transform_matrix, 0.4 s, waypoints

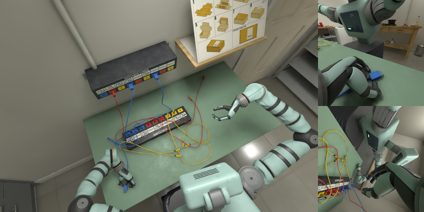R 453 -250 1077, 56 66 -50, -77 64 0, 23, tips 12 21 105, 18 57 105, 3 57 105. L 361 316 810, -57 41 -71, 59 81 0, 18, tips 14 -18 90, 14 -61 91, 5 -37 61. Base. Camera 256 128 1806, 43 -17 -88, -43 -90 -3
right matrix: -0.323 -0.765 0.557 0.453 -0.384 0.644 0.662 -0.250 -0.865 0.000 -0.502 1.077; gripper: 0.023; thumb: 0.012 0.021 0.105; index: 0.018 0.057 0.105; middle: 0.003 0.057 0.105
left matrix: -0.574 0.587 -0.572 0.361 0.416 0.810 0.413 0.316 0.705 -0.001 -0.709 0.810; gripper: 0.018; thumb: 0.014 -0.018 0.090; index: 0.014 -0.061 0.091; middle: 0.005 -0.037 0.061
base: 0.000 0.000 0.000

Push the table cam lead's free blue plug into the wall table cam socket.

right matrix: -0.323 -0.765 0.557 0.453 -0.383 0.644 0.662 -0.250 -0.865 0.001 -0.501 1.076; gripper: 0.024
left matrix: -0.599 0.530 -0.600 0.358 0.376 0.848 0.374 0.319 0.707 -0.001 -0.707 0.809; gripper: 0.017; thumb: 0.014 -0.019 0.091; index: 0.014 -0.060 0.091; middle: 0.005 -0.037 0.062
